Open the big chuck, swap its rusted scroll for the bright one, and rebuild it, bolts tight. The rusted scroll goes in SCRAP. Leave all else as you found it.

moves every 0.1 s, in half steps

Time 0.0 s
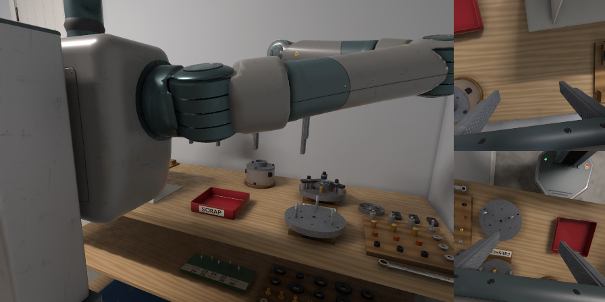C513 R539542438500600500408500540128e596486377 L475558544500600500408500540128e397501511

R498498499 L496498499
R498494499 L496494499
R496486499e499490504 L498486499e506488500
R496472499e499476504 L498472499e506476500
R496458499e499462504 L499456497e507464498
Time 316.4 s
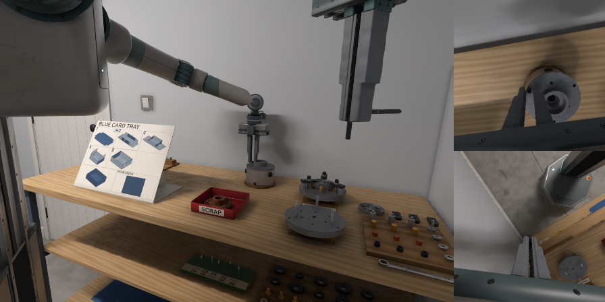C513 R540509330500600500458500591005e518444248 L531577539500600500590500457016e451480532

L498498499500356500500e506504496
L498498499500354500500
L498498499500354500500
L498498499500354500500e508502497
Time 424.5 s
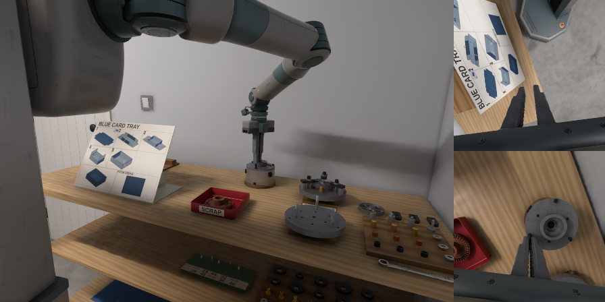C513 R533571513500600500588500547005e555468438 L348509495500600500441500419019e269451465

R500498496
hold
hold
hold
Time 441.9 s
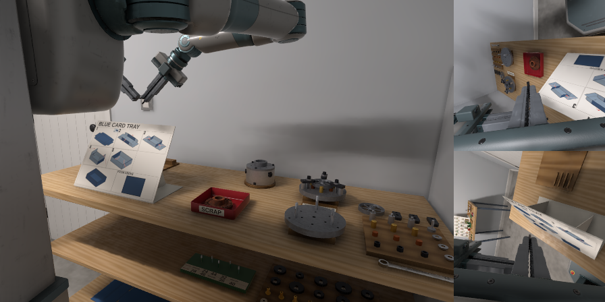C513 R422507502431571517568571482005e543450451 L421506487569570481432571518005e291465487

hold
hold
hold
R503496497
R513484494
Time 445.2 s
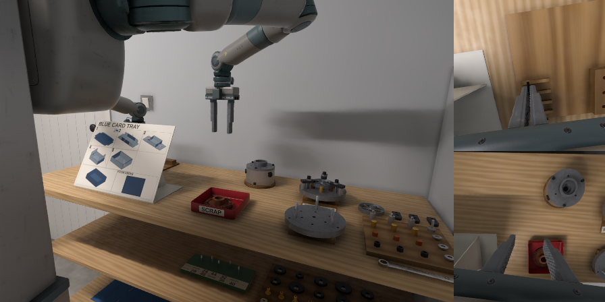C513 R496539509500600500585500447061e547443446 L393588566500600500541500591004e342491503

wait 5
L499496497
hold
hold
L500506496
L500514496
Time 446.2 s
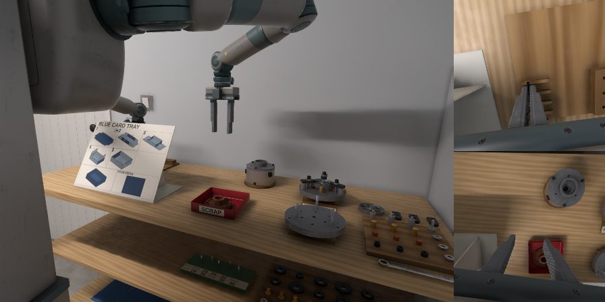C513 R496539509500600500585500447061e547443446 L393589566500600500541500591004e342491503

L501520496
L501516498
L501512496
L500510496
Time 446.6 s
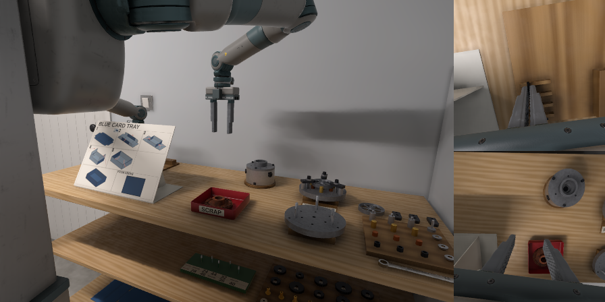C513 R496539509500600500585500447061e547443446 L393592566500600500541500591004e344493503

hold
hold
L499498497
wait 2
L499498497500500500518
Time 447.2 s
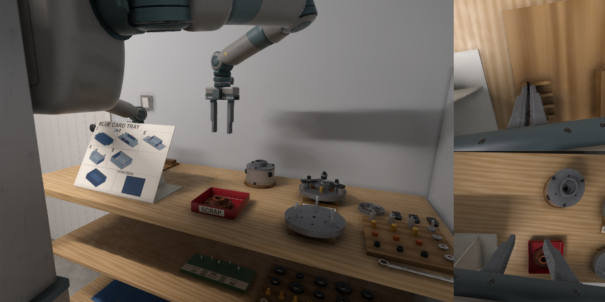C513 R496539509500600500585500447061e547443446 L393593566500600500541500591004e344494503

hold
hold
hold
L500480496
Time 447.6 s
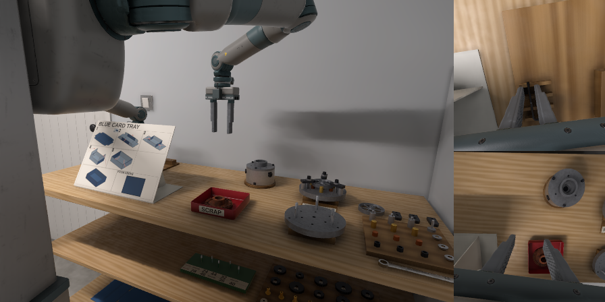C513 R496539509500600500585500447061e547443446 L393593566500600500541500591022e344494503

L500454496e493472508
L499428497e483456511
L499418497
L498404499
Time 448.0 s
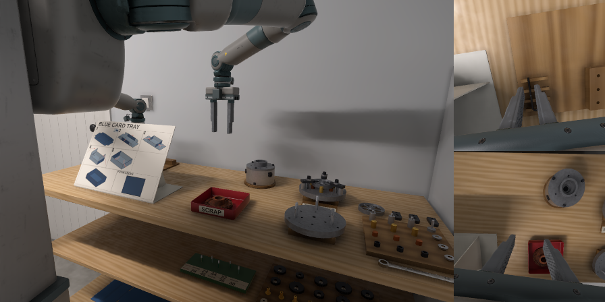C513 R496539509500600500585500447061e547443446 L393582566500600500541500591022e340488504

L500384500
L501362503500500500538
L503346503e485422511
L502348505e494422510
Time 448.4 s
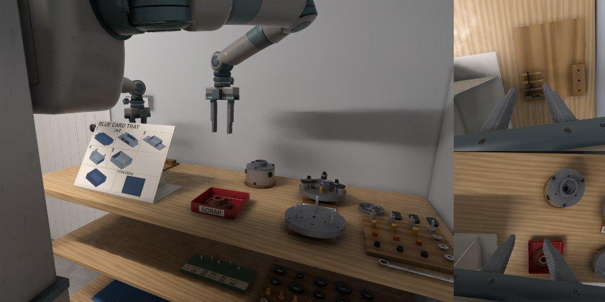C513 R496539509500600499585500447061e547443446 L393559567500600501541499591061e335477506

L504360506e506428511
L504396506498500499500e512450507
L503440503e515470506
Le514492503
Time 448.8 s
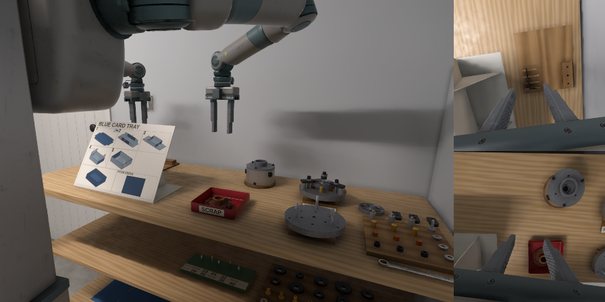C513 R496539509500600500585500447061e547442446 L394543568500600500541500591060e334466507

hold
hold
hold
hold
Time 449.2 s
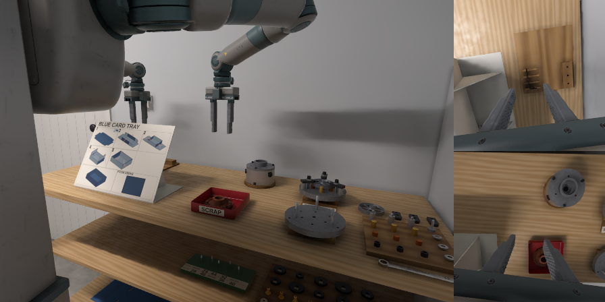C513 R496539509500600500585500447061e547443446 L394543569500600500541500591060e335466507

hold
hold
hold
hold
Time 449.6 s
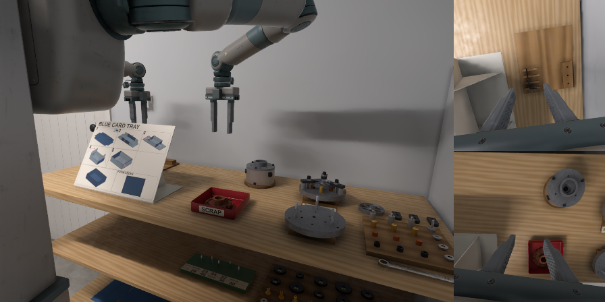C513 R496539509500600500585500447061e547443446 L394543569500600500541500591060e335466507

done
